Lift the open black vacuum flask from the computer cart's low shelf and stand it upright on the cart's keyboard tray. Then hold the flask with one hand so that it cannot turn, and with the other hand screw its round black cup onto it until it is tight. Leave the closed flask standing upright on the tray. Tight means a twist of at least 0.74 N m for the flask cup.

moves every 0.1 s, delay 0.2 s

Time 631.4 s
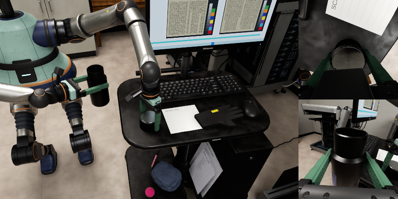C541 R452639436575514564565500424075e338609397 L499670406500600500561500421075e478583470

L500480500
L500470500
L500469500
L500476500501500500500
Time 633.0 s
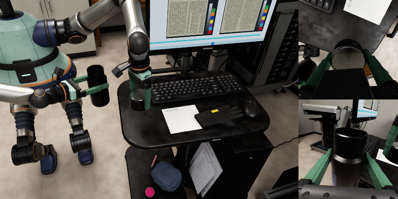C541 R452639436575514564565500424075e338609397 L486641412501600500561500421075e474570483

L462460517
L462460517e492489518
L462462517e495494516
L464465518e493492514
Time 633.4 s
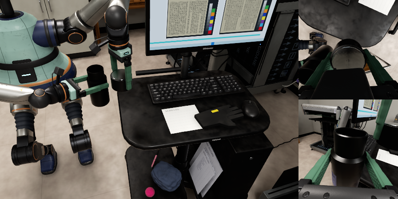C541 R452639436575514564565500424075e338609397 L470624420501600500561500421075e471565492

L465473518
L469483518500501500500
L476495517
L482504515
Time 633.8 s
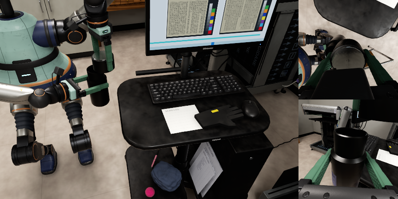C541 R452639436575514564565500424075e338609397 L454612428501600500561499420075e468561498

L488511510
L493514507500501501500
L497510504
L499506501
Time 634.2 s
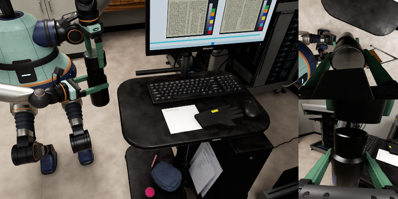C541 R452639436575514564565500424075e338609397 L449616432501600500560500420075e468562502

hold
L500501500
hold
hold
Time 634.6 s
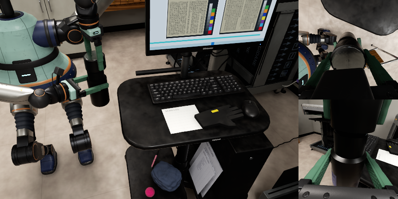C541 R452639436575514564565500424075e338609397 L449618433500600500560500420075e469563502

L498501499
L497503499
L497504499
L499504500
L500505500
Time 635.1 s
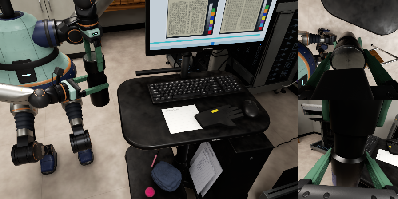C541 R452639436575514564565500424075e338609397 L448619432500600500560500420075e469562501

L500505500
hold
hold
hold
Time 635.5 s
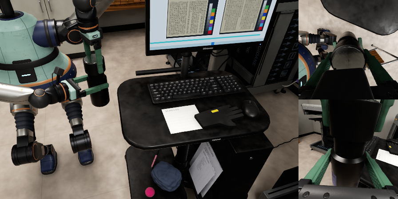C541 R452639436575514564565500424075e338609397 L448621432500600500560500420075e469563501

L500508500
L499515501
L499517501
L500514500
L500510500
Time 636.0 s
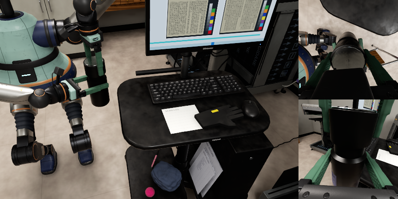C541 R452639436575514564565500424075e338609397 L448626432500600500560500420075e470564501

L500506500500503500500
L500503500500522500500
L500502500500542500500
L500501500500551500500
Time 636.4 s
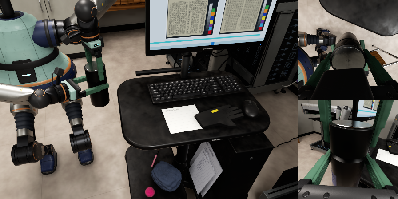C541 R452639436575514564565500424075e338610397 L448629432500600500555500417075e472566500

L499501500500553500500
L499501500500554500500e512516495
L500502500500554500500
L500502500500553500500
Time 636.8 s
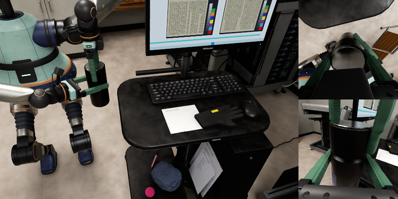C541 R451639436575514564565500424075e338610397 L448629432500600500484500401075e476572498

L500501501500553500500
L499501501500554500500
L500501501501553500500
L500501500501554500500
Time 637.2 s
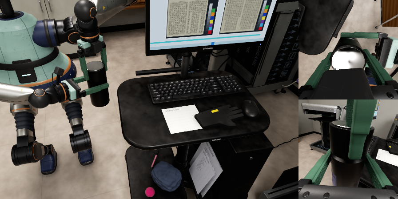C541 R452639436575514564565500424075e338609397 L448629432500600499419500441075e479576497

L500501501500554500500e506511495
L500501501500553500500
L500501501500554500500
L500501501501553499500
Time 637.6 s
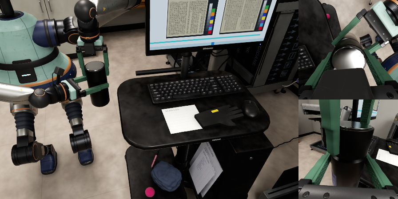C541 R452639436575514564565500424074e338609397 L448629432500600499401500516075e481580495

L501501501501553499500
L501501501501554499500e504508496
L501501500500553500500
R499499500 L501501500500552499500
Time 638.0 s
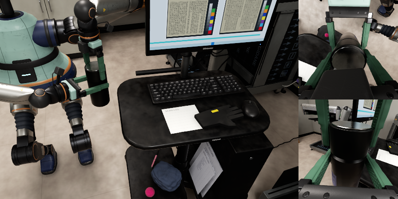C541 R452639436576514564565500424074e339610397 L448629432500600500442500582075e483582494

L501500500500552499500
L501500500500552499500
L501500500500551499500e502506496
L501500500500541499500
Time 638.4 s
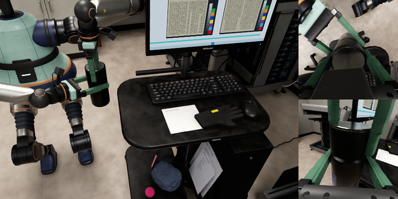C541 R452639436576514564564500424074e338610397 L448629432499600500526500596075e483584493

L501500500500530499500
L500500500500526499500
L500500500500524499500
L500500500500516499500
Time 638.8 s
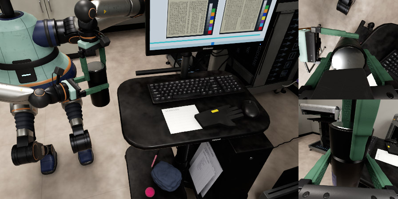C541 R452638436577514562563500422074e338610397 L448629432500600500565500576075e484586492

hold
L500500500
L500500500499505500500
hold
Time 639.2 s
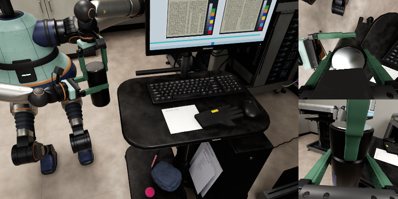C541 R452639436578514561562500421075e337610397 L448629432500600500575500566075e484586492

hold
hold
Le498495502
Le495488505
Le493484508
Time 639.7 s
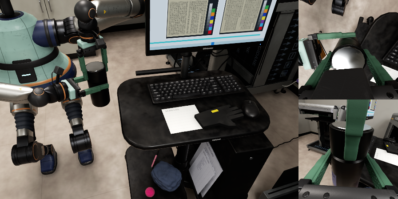C541 R452639436578514561562500421075e337609397 L448629432500600500575500566075e484585493

L500500500e491482508
L500500500e490482508
L500500500500504500500e488480508
Le486478508
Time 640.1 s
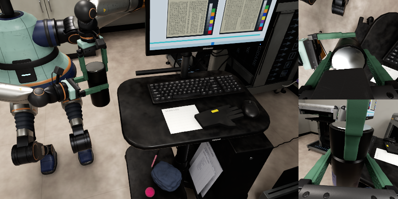C541 R452639436578514561562500422075e337610397 L448629432500600500575500566075e480577496

Le485478508
Le483477508
Le481477507
L501500500e486484505
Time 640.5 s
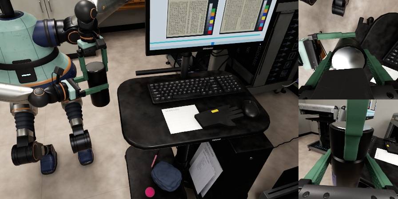C541 R452639436577514562562500422075e338610397 L448629432500600500575500566075e473567500

Le494494502
L501500500
hold
hold
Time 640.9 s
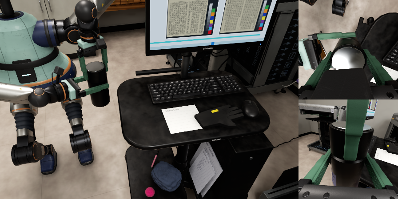C541 R452639436577514562562500422075e338610397 L448629432500600500576500565075e469563501

L500500500500500500500
R498499501500496499510 L500500500500497500500
L501500500499497499500
hold
R498501498
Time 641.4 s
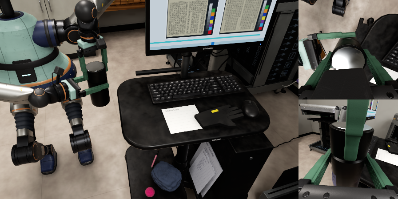C541 R452638436576514564564500424080e338610397 L448630432500600500574500567075e469563501

R494500495
R489498490
R484497485
R477496480
